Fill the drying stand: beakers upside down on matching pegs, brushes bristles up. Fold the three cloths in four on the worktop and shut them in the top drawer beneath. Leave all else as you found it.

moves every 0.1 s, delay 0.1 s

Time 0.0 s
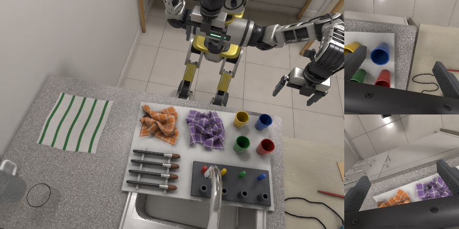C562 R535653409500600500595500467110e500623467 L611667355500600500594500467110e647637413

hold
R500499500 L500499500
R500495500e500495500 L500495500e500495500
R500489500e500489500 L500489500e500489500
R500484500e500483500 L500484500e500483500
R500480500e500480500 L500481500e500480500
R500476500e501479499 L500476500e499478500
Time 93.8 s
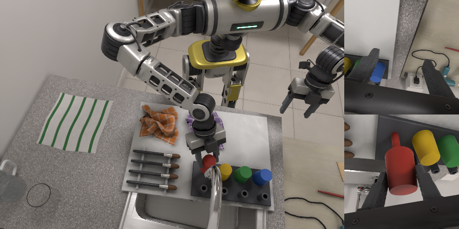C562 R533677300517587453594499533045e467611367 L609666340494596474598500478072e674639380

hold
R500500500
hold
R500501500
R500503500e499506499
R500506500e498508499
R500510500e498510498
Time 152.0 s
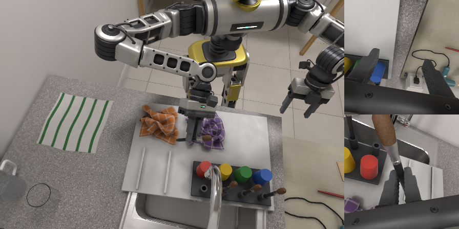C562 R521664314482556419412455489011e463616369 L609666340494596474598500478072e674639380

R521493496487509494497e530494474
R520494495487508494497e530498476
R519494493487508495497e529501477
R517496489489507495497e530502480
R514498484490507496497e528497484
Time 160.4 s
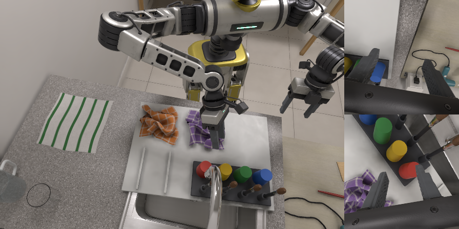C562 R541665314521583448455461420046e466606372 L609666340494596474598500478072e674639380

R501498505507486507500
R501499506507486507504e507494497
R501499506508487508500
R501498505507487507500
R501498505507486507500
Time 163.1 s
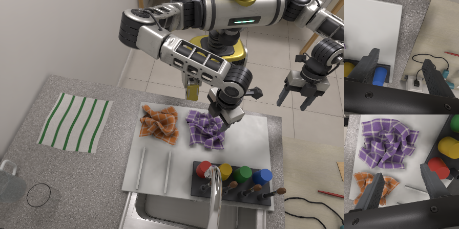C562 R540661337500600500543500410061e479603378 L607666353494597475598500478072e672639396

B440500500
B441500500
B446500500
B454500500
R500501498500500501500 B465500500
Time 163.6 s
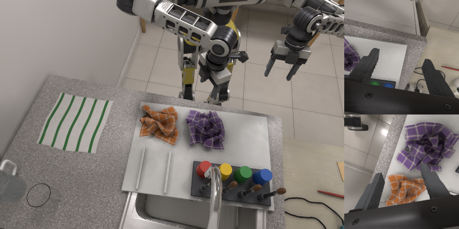C562 R536661368500600500543500410061e474603408 L603666384494596474598500478072e668639426

B478500500
B492500499
B500500492
B502500481
B501500469
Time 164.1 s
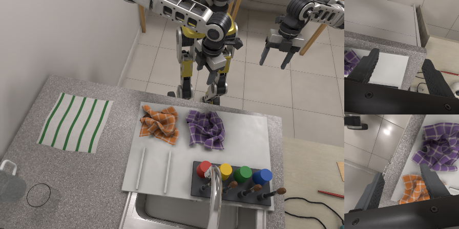C562 R533661375499600500541500409061e472602416 L600666391493596475597500477072e665639429

R499499502 B500500458
R499500501 L499500500 B499500447
B499500439
R499500500 L499500500 B499500432
B500500427
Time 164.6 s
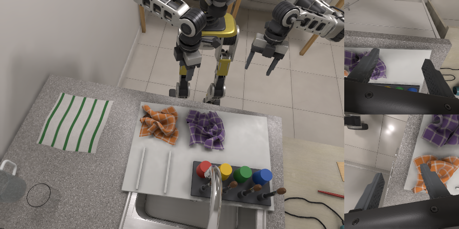C562 R511661383499600500524500403061e458602436 L580666385489597476591500459072e650639408

L499500500 B500500424
B500500423
R500500501 B500500424
B500500428
B500500433
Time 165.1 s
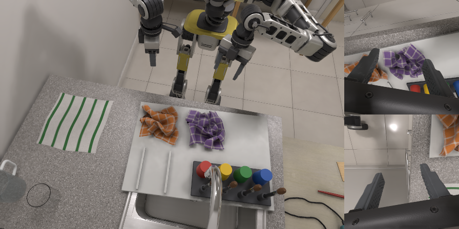C562 R482661402499600500495500400061e447602467 L549666384483597480576500435072e623639386

B500500441
L501500500 B500500450
B500500460
R501500499 B500500471
B500500483
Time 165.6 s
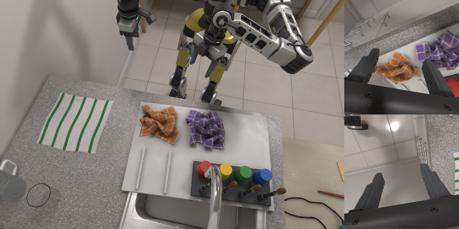C562 R466661418499600500476500403061e444602488 L528666388479597484562500421072e603639377

R501500498 L501500499 B502500494
B510500500
R500500499 B523500502
B537500501
B548500500
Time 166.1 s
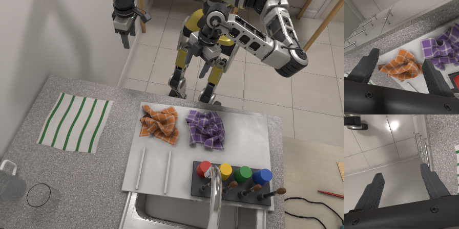C562 R462661414499600500474500403061e440602481 L524666383479596484560500420072e598639369

B556500500
B561500500
L500500500 B562500500
B559500500
B553500501
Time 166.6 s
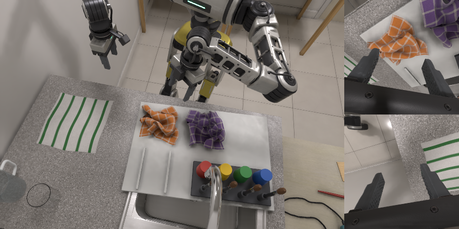C562 R445661387499600500474500403061e422602453 L506666356479597485560500420072e581639342

B544500501
B533500500
B521500500
hold
hold
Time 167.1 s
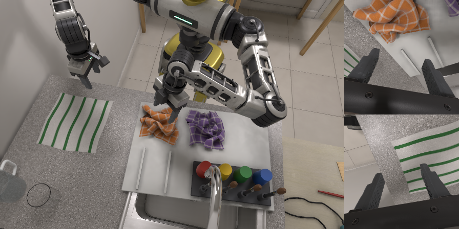C562 R435661371500600501474501403061e414602440 L496666340479597485560501420072e572639329

B497500500
B492500501
B490500501
hold
hold
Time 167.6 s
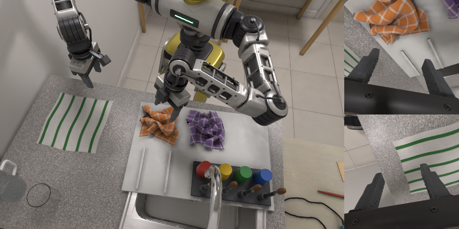C562 R437661374499600500474500403061e416602443 L499666343479596484561500420072e574639332

hold
hold
hold
hold
hold
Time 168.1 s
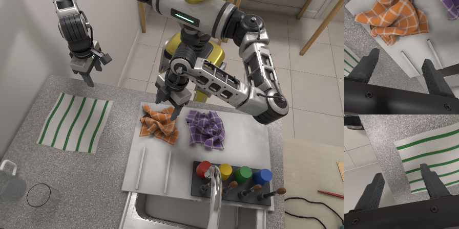C562 R437661374499600500474500403061e415602442 L499666343479596484561500420072e574639331

hold
hold
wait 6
B498500500
B496500500
B495500500
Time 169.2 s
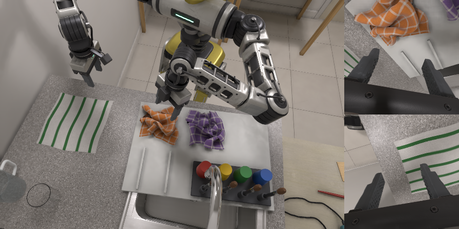C562 R437661374499600500474500403061e416602443 L499666343479597484561500420072e575639332

B495500500
R499501500 L499500500 B501500500
R496503501 L496502502500502499500
R491506501500500500497 L492505503500504499497e494497500
R484511504 L486507509500506498500e488496500
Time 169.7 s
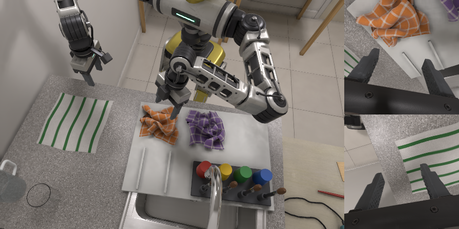C562 R435663375499600501475500403057e415603444 L497667344479597485558500419069e573639332

R478514507500499500500 L481508514500509497500
R471519507 L474512516501512496500
R467521507 L470515517501514496497
R468521508500499500500 L470515519501514496500
R468521509500499500496 L470515520501514496497
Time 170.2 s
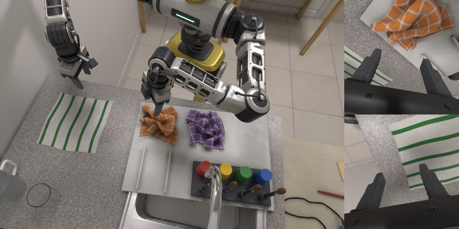C562 R420672378500600501476500403058e411610449 L483673352484598491539498408066e557640334

R467522509e494511509 L470515519501514496500
R467522508499499500500e495510507 L470515519500514496497
R468521508 L470514519500514496500
R468522508500499500497 L470514519501514496497
R468522507 L470514518501514496500
